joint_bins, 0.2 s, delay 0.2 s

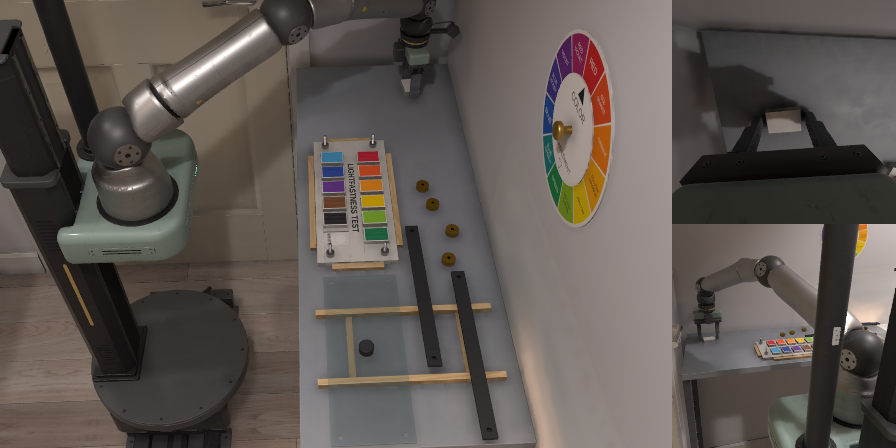R joints -24 61 17 52 -15 68 30, 638 356 18, 0 0 -100, 13 -99 0, 61. Torso joints 457. Base. Camera 406 -1027 1103, 3 66 -75, 100 -4 0

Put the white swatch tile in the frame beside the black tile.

128 128 128 128 128 128 128 86 128 128 128 128
